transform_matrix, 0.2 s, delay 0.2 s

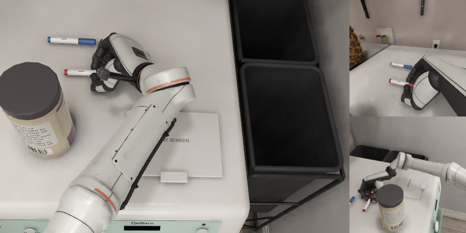R 866 -111 1, 3 60 -80, 100 6 8, 0, tips 25 49 155, 26 79 157, 9 61 103, -14 57 93, -30 55 84. Camera 368 -252 779, 45 -7 -89, 4 -99 10
matrix: -0.092 0.995 0.026 0.866 0.799 0.058 0.599 -0.111 0.595 0.076 -0.800 0.001; gripper: 0.000; thumb: 0.025 0.049 0.155; index: 0.026 0.079 0.157; middle: 0.009 0.061 0.103; ring: -0.014 0.057 0.093; little: -0.030 0.055 0.084

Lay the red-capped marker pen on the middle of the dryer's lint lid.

matrix: -0.091 0.996 0.026 0.866 0.796 0.057 0.602 -0.111 0.598 0.076 -0.798 0.029; thumb: 0.025 0.052 0.154; index: 0.027 0.076 0.156; middle: 0.009 0.062 0.096; ring: -0.014 0.057 0.087; little: -0.029 0.056 0.078
